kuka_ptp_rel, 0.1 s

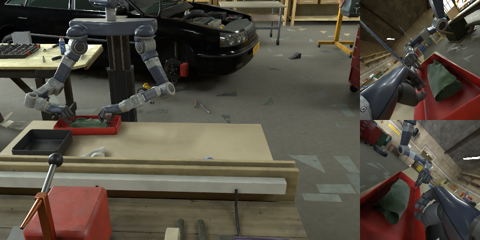R joints 61 37 -61 72 97 -93 -92, 445 -189 893, 5 47 -88, 0 88 47, 3, tips 15 38 124, 23 56 125, 6 56 125, -10 40 66, -21 39 59. L joints 48 31 -72 85 91 -68 -77, 431 4 891, 5 -47 -88, 1 88 -47, 6, tips 16 -36 124, 24 -58 125, 7 -57 125, -10 -41 66, -21 -39 60. Torso joints 619. Base. Camera 2220 527 1744, -90 -5 -43, -5 100 -1

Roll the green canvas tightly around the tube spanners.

R: PTP_REL {A1 0.03, A2 -0.21, A3 -0.36, A4 1.18, A5 -1.12, A6 0.76, A7 0.63}
R: GRIP(5.1)
L: PTP_REL {A1 -0.55, A2 0.47, A3 -0.24, A4 0.46, A5 -1.23, A6 0.58, A7 1.21}
L: GRIP(0.0)
